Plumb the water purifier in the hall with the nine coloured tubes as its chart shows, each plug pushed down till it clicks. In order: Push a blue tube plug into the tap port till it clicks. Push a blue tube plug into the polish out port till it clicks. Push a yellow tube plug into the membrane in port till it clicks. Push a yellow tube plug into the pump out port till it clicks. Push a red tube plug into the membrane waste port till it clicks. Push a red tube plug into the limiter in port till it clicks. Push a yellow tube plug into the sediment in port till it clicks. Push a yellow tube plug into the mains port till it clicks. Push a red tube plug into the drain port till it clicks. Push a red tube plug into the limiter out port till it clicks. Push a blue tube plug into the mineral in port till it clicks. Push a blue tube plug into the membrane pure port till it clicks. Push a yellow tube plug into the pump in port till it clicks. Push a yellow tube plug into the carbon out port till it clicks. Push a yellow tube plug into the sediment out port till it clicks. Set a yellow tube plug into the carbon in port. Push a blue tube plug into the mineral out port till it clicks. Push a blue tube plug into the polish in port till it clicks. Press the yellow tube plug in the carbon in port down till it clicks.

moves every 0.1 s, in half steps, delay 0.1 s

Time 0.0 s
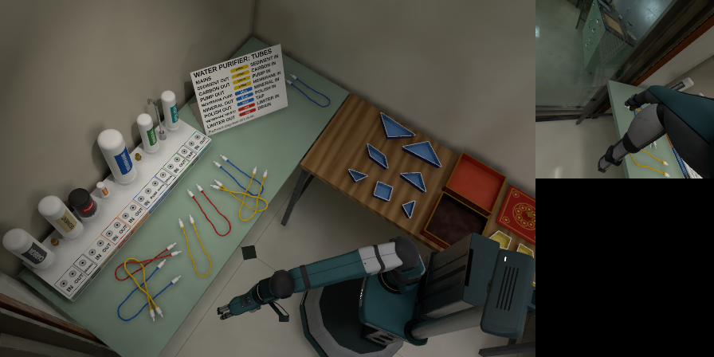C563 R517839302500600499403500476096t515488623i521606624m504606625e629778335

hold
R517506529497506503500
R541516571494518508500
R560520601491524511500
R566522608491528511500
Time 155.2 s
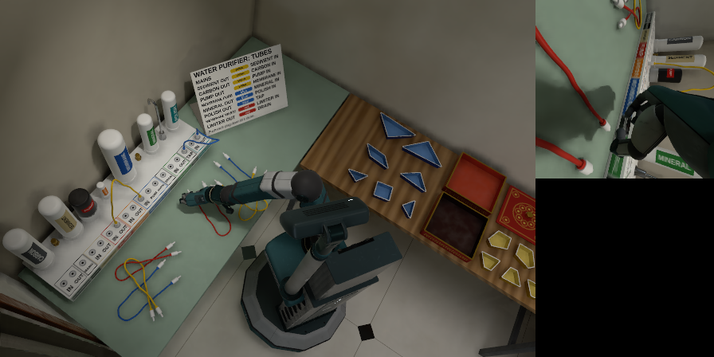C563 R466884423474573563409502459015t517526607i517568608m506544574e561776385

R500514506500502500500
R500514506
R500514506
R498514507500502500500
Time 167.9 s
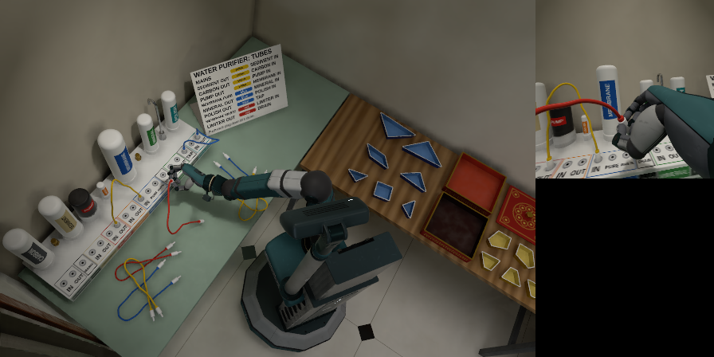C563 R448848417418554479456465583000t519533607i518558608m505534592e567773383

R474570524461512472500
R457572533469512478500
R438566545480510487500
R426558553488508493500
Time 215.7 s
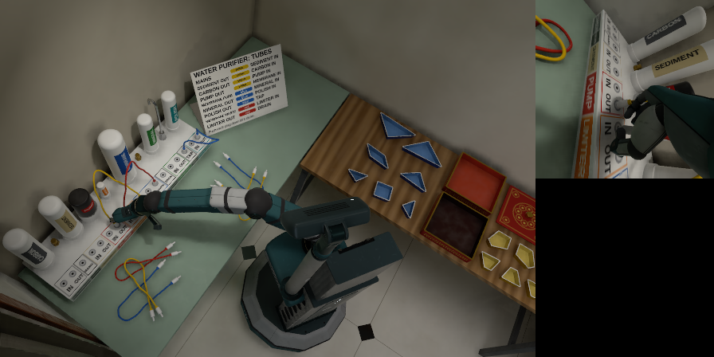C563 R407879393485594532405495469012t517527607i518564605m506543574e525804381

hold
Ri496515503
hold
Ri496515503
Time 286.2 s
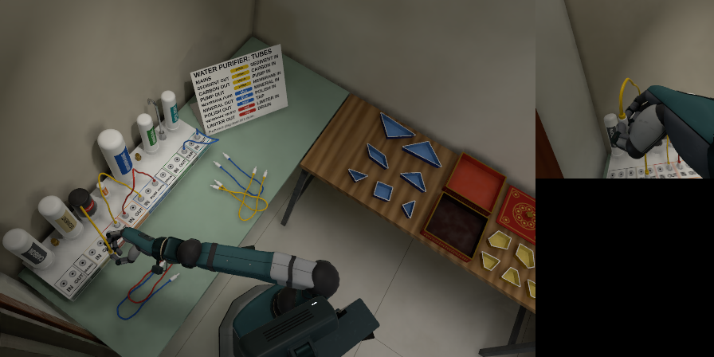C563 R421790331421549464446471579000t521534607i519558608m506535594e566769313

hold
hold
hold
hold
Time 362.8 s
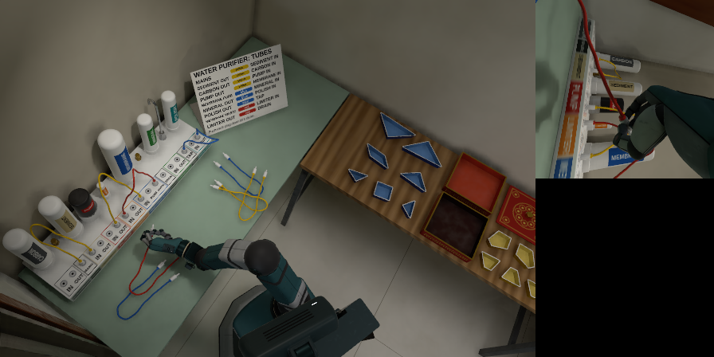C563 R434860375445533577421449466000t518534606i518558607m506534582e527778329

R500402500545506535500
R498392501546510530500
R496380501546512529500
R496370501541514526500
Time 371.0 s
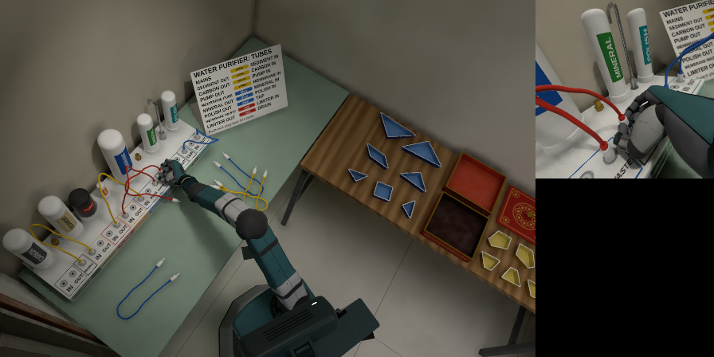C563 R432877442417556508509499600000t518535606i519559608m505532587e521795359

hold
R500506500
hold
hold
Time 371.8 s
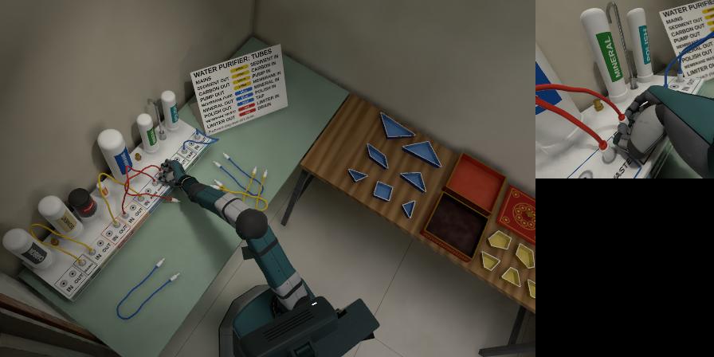C563 R432878442417556508509499600000t518535606i519559608m505532588e521795359

R504508499505496495500
R506508498504496493500
R508508498502498493500
R510508497502498493500
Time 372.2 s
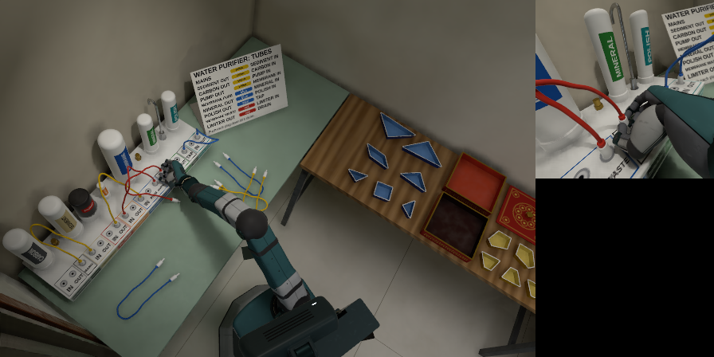C563 R433878442419558508507496600000t519535606i519559608m505533589e521795359

R510506497502498493500
hold
R504502499
hold
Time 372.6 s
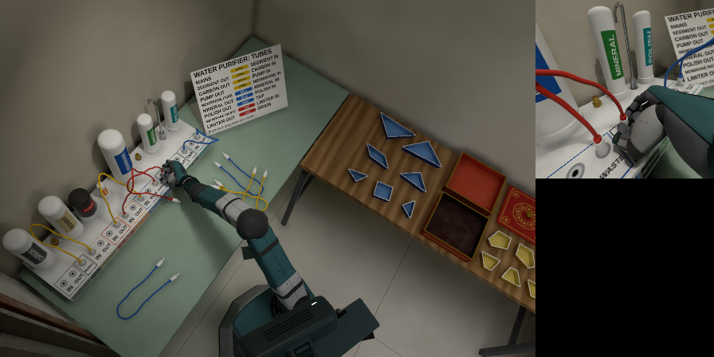C563 R434879441421561508505494600000t519535606i519559609m505534591e522794359

hold
hold
hold
hold
R502510499504498499500t499506497i501493496m501509483
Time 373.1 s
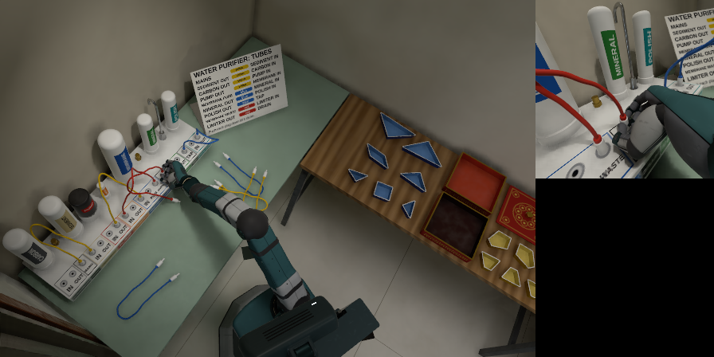C563 R434879441421561508505494600000t519535606i519559609m505534591e522794359

R501518498508496498500t500512494i502487493m501508481
R503522497506498498500t501518490i503483489m501505484
R503524497
R503526497499500498500m500500497
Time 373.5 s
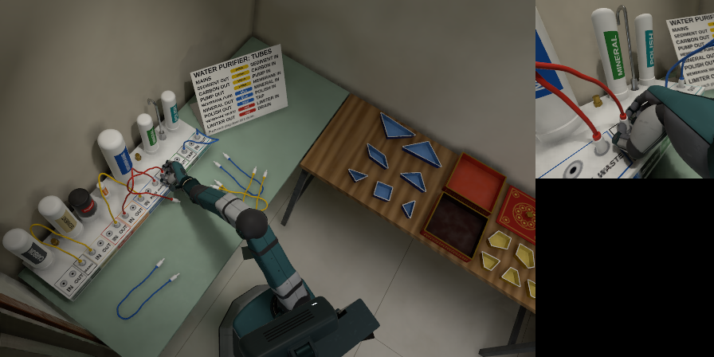C563 R434880441421561509504490599001t520535606i518559609m506542573e521795359

R504524499t499517491m500500497
R504522499
Rm500500497
hold
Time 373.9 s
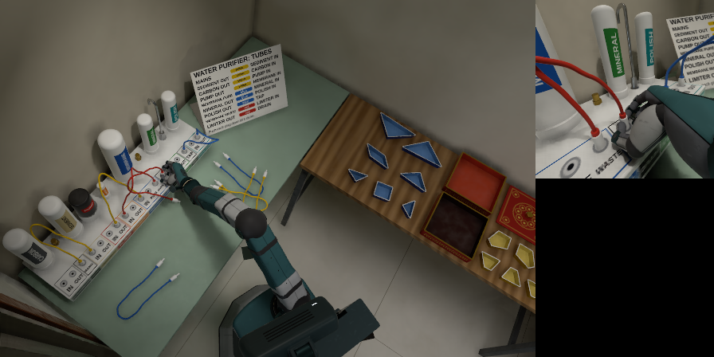C563 R434882441421561509503489599000t521535606i519559609m506541569e520796360

Rm500500497
hold
Rm500501498
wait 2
R504506499m500501499
R504496499
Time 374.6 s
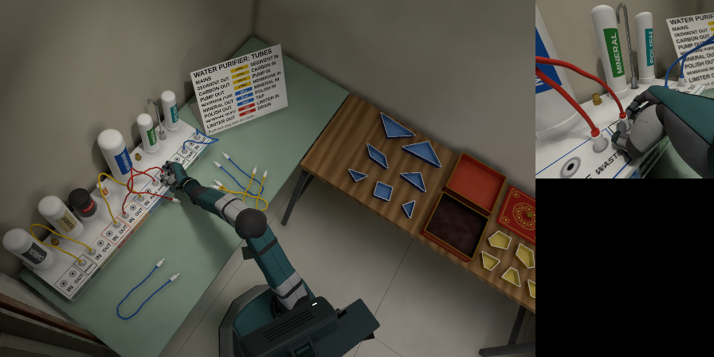C563 R434882441421561509503489599001t521535606i519559609m506542565e520796360

R504494499
Ri503482488m500501499
hold
hold
Rm500501499
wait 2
Rt500509495i502490495
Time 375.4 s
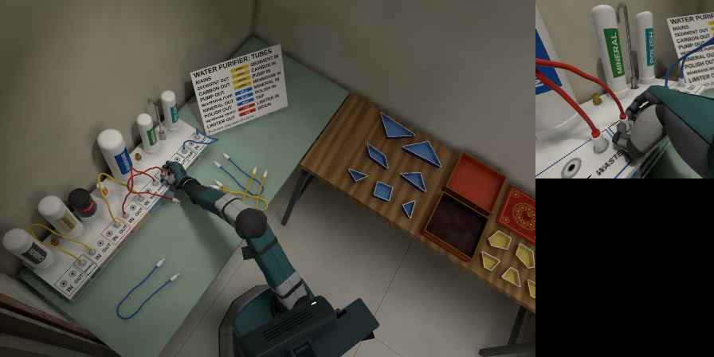C563 R434881441422561509503490599002t520535607i518559609m506545563e521795359

Rt501500500i500499500
Rt500498500i500502500m500499501
Rt500495501i499504499
Rt498491500i499509498m500499503
Ri499509498m500500506
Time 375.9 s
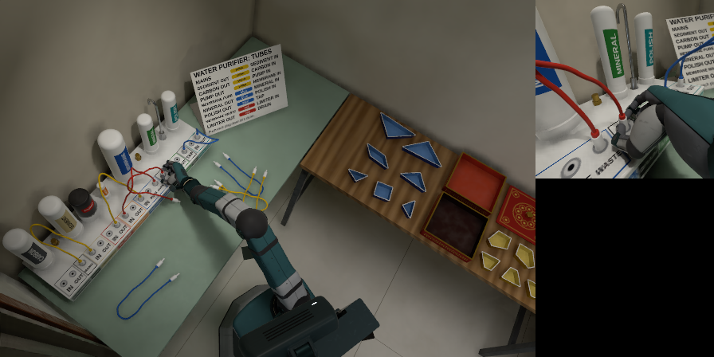C563 R435881441422561509503490599007t520532607i518563609m506544564e521795359

Rt498495500i499505499m500500506
Rt499499499m500500506
R506496498t499500499i500499500m500500505
R514490498500502500500i500499500
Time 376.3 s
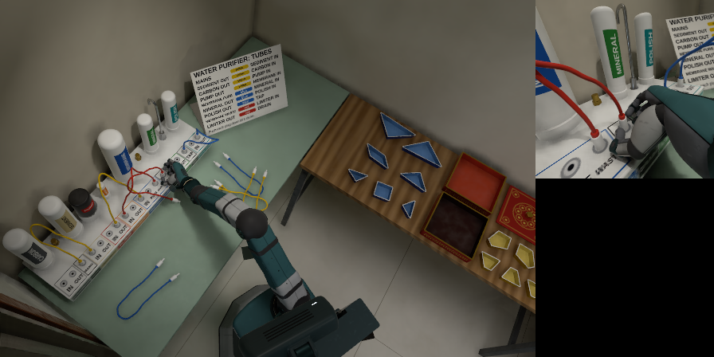C563 R435881441422561509503490599016t518526607i517569607m506543571e521795359

R520484498m500500502
R522482498500502500500m500500501
R524480497500502500500
R526474495500502500500
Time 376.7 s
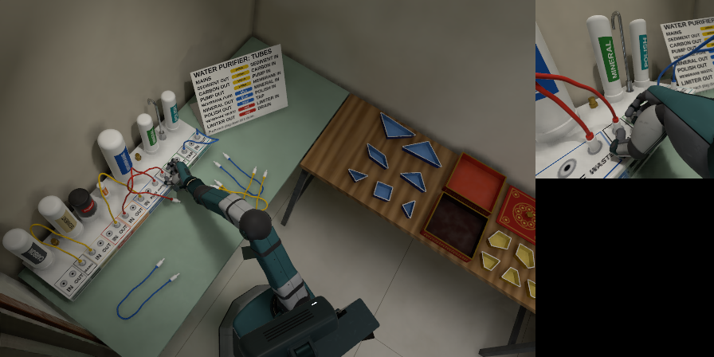C563 R439877441422561510505490599016t517526606i517569607m506543574e524792358

R535470490500504500500
R548466484500504500500
R567466472500506500500
R585472455500506500500
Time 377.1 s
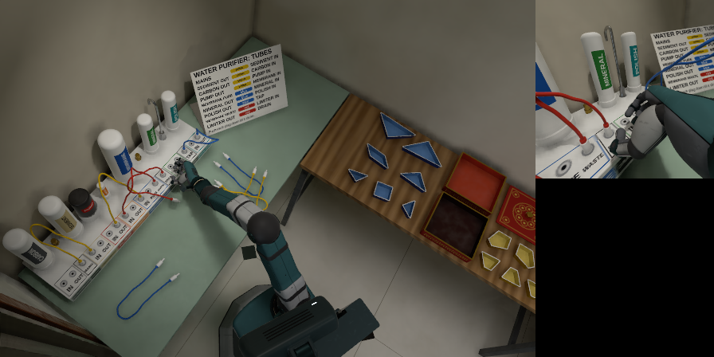C563 R450870437422561513509490599015t517526606i517569607m506543574e532784351

R576476447501504498500
R549480455502498493500
R520484467506492484500
R498486480513484473500
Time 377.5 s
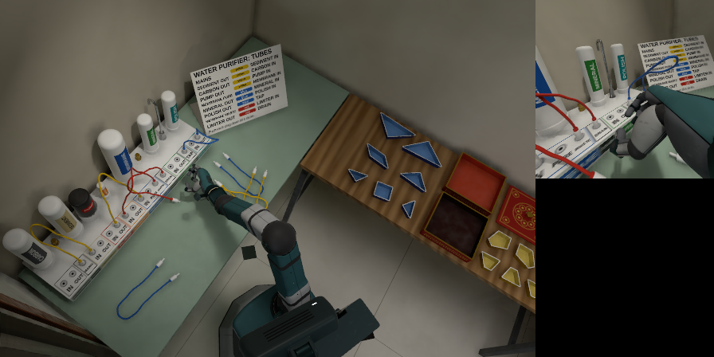C563 R462866428425565514507486599015t517526606i517569607m506543574e540777342

R488486487517478466500
R487488489521474463500
R487488489521474463500
R485492490521472463500
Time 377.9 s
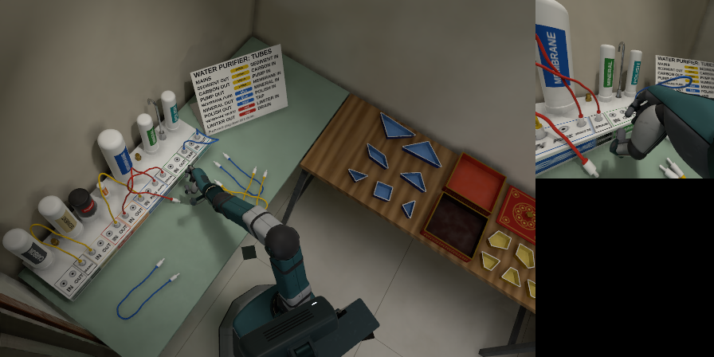C563 R460864425440579513488475596015t517526606i517569607m506543574e541776340

R485494490521472463500
R486496487519472465500
R486496487520472467500
R486498487520472467500
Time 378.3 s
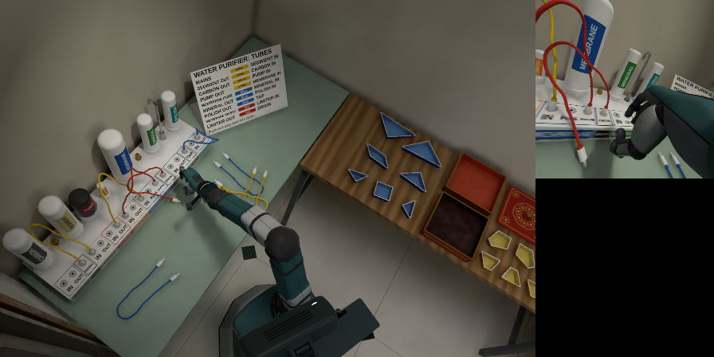C563 R458863423459590515461468586015t517526606i517569607m506543574e541775338

R485498485518472468500
R487498485518472470500
R487498485520470469500
R485500485518470470500
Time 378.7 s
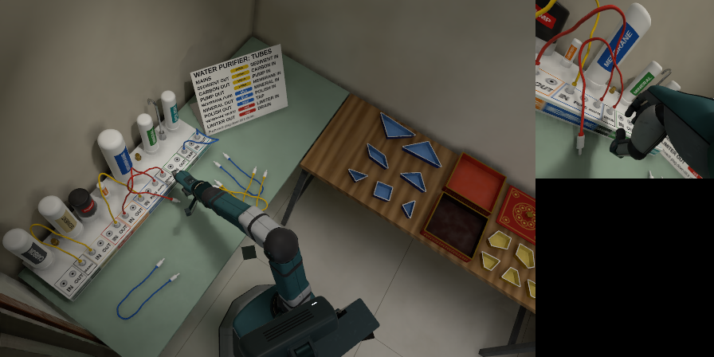C563 R456863421477595522437469571015t517526606i517569607m506543574e540775337

R485500485518470470500
R488500487519468472500
R489500484519468472500
R489500484519468472500
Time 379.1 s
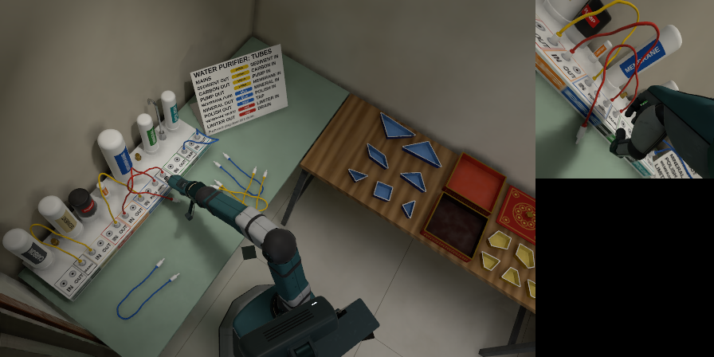C563 R454863418493594532416477550015t517526606i517569607m506543574e539775337

R489500484519468472500
R489502484519466472500
R489502484519466474500
R490502486519466474500
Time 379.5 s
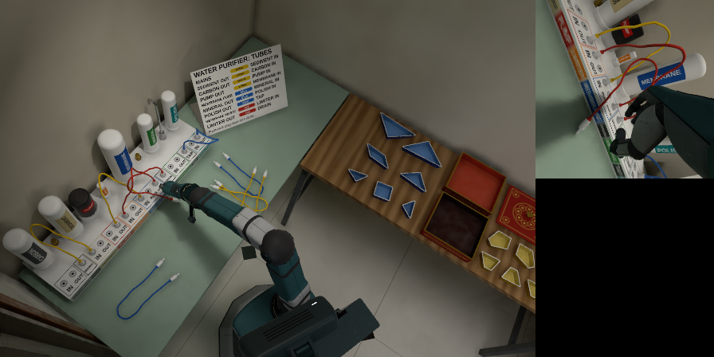C563 R452863415503588547403492522015t517526606i517569607m506543574e537776336

R489504484519466474500
R489510484518466474500
R492520486518466476500
R492530486518466476500
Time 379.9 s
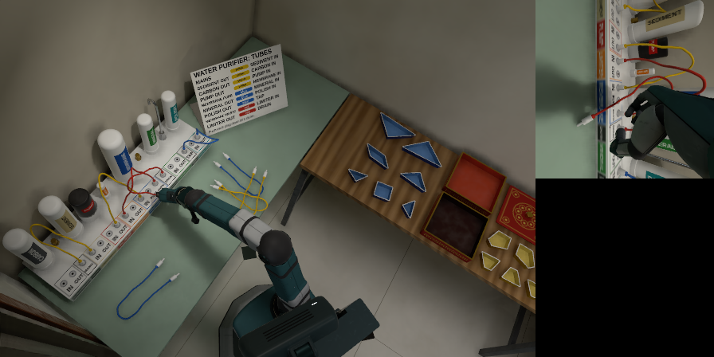C563 R451864413506581558400508500015t517526606i517569607m506543574e536776336

R490540486518464476500
R490550486520464476500
R492558488518464476500
R492562486518464476500
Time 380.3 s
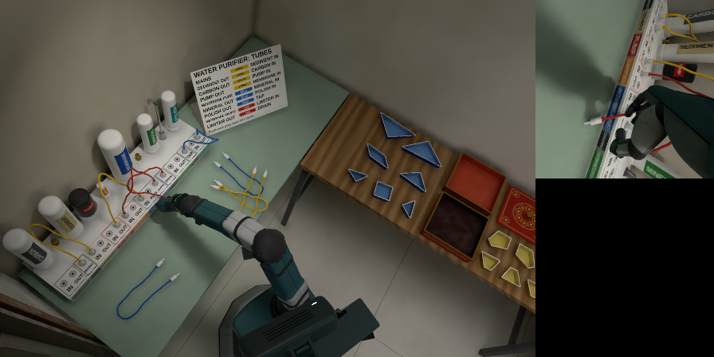C563 R448875411502570572408530474015t517526606i517569607m506543574e531779338

R493550490514472484500
R496526495508486491500
hold
hold
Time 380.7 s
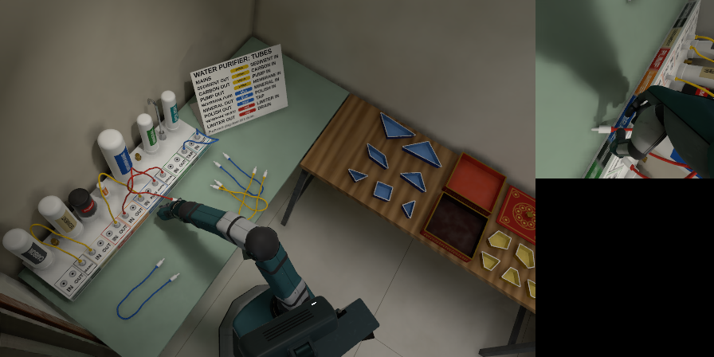C563 R447881410498565576415540464015t517526606i517569607m506543574e528781340

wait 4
R499506504498504501500t500498500i500501500
R498514507496506501500
R499518511494506500500
R499516511494506500500
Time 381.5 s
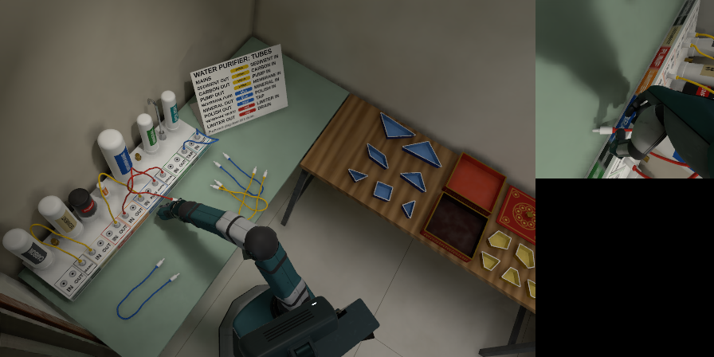C563 R447883410499566575414539466017t517524606i517569607m506543574e527782341

R499516511496506501500
R499514511496506501500
R499512513496506501500
R499514513496506499500
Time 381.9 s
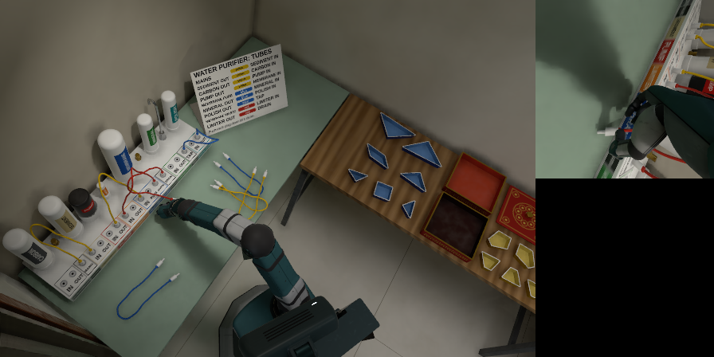C563 R447886412503569573413537468018t517524606i517569607m506543574e524784343

R499512513
R499510513498504501500
R501510512
R501510512500502500500
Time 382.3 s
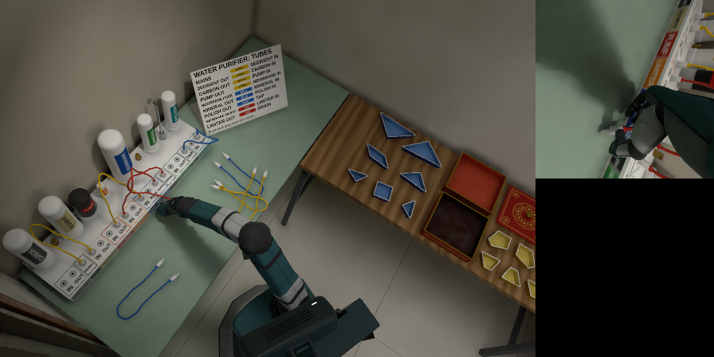C563 R447889415506570571412537470018t517524606i517569607m506543574e523786345

R502508514500502500500
R502508516
R501508516500502500500
R500506515500502500500
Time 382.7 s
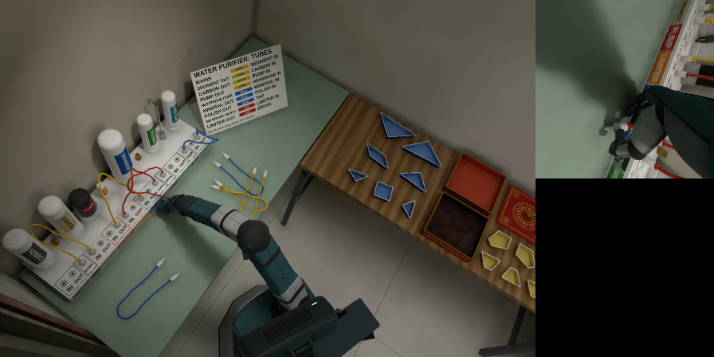C563 R447891418507570571411537472018t517524606i517569607m506543574e522787347

R501504510
hold
hold
hold
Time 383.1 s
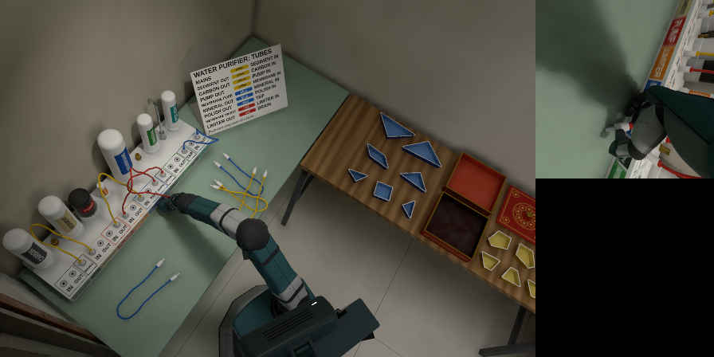C563 R447892420508570571411537473018t517524606i517569607m506543574e521788348

Rt500505500i500495500
hold
hold
Rt500498500i501495500
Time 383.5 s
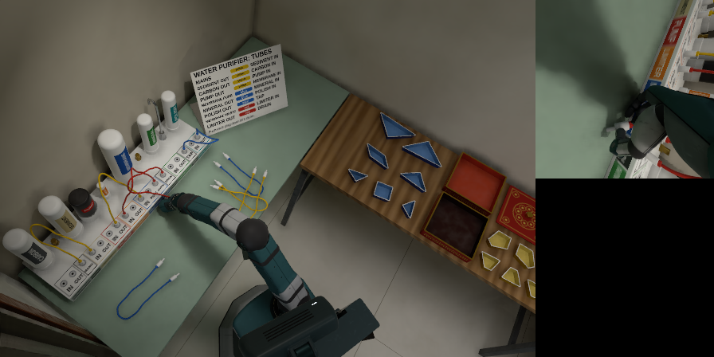C563 R448892420508570571411537473014t517526606i517566608m506543574e521788348

R500500500i501495500
Ri501495500
Ri500495500
Ri500495500
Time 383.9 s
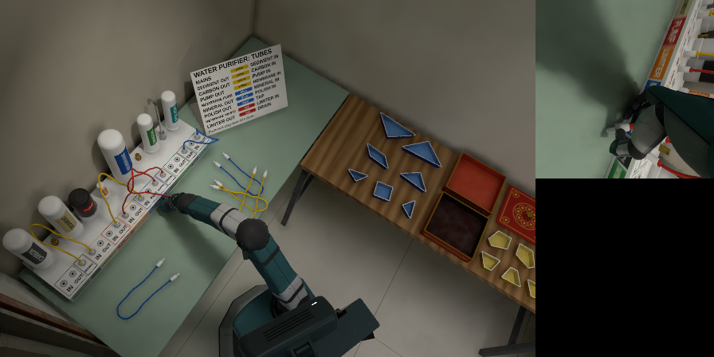C563 R448892420508570571411537473013t517525606i518561608m506543574e521788348

Ri500495500
Ri501495500
Ri501495500
Rt500501500i500499500
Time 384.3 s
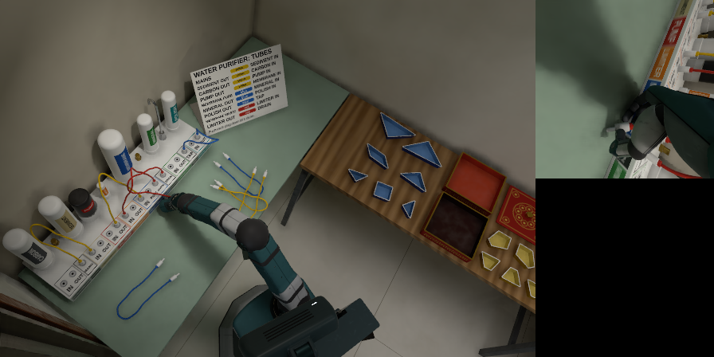C563 R448892420508570571411537473010t517525606i519555608m506543574e521788348

Rt501508498i501495497m500500499
Rt501514495i502491493m500500497
Ri502489492
Rt501510496i502491495m500500497
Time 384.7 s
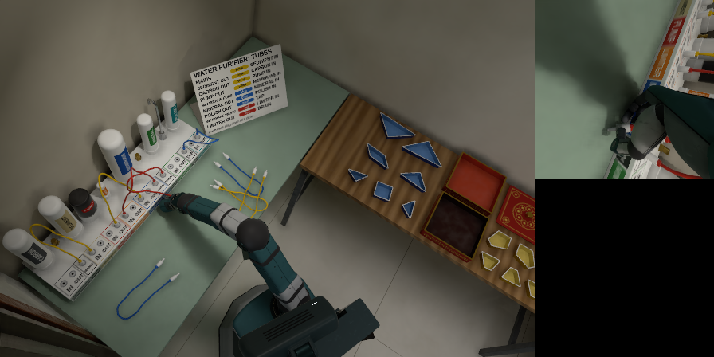C563 R448892420508570571411537473002t517531605i520551606m506544573e521788348

Rt501509498i501493498m500500497
Rt500502503i499504504m500500504
Rt500503503
Rt500504502
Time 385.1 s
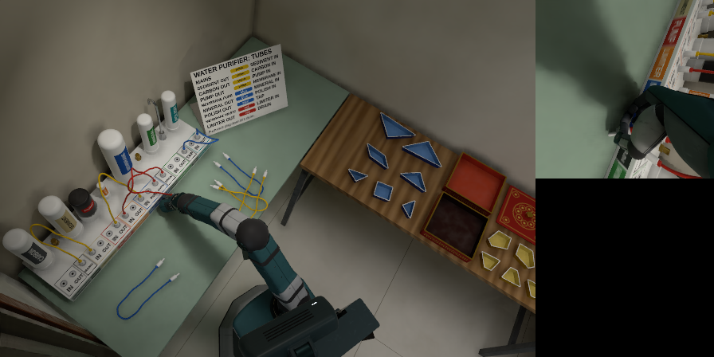C563 R448892420508570571411537473000t518537605i520549607m507543572e521788348

Rt500499501i499508501
Rt500491499i498515500
Rt500487501i498515500
hold
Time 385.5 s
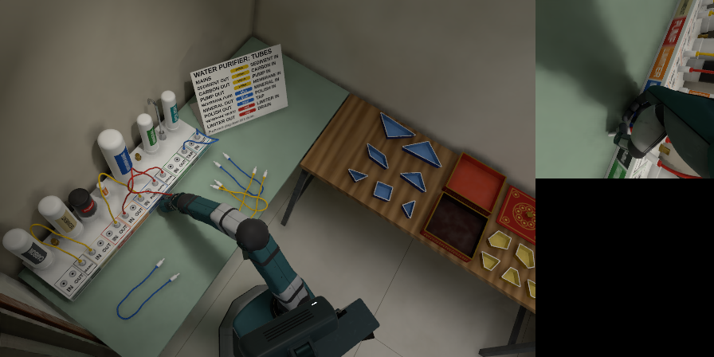C563 R448892420508570571411537473004t518533606i518561608m506544575e521788348

Rt499495500i499505500
Rt500498499
hold
R500494494
R499486488
